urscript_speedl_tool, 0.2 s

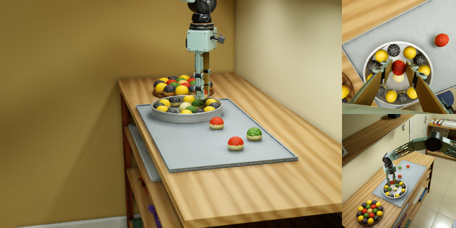R 108 529 2127, 0 100 -1, -37 -1 -93, 45. Base. Camera 630, -1 28 96, 100 2 0

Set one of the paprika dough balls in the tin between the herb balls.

speedl(in_tool([-0.001, -0.002, 0.055, 0.02, 0.00, -0.04]), a=5)
rq_move(190)
set_base([0.000, 0.000, 0.00])
